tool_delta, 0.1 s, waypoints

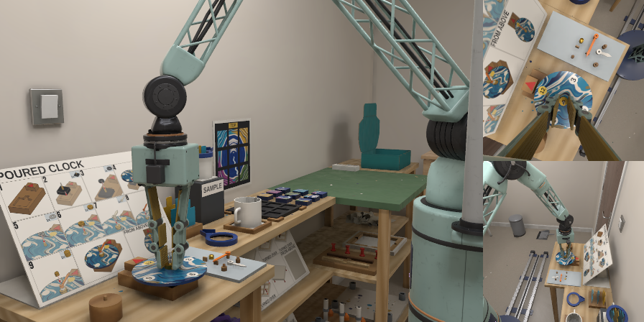R -157 336 933, 0 100 0, 96 0 -27, 21. Camera 1212, 0 14 99, 100 1 0

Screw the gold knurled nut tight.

R500500500500500540479
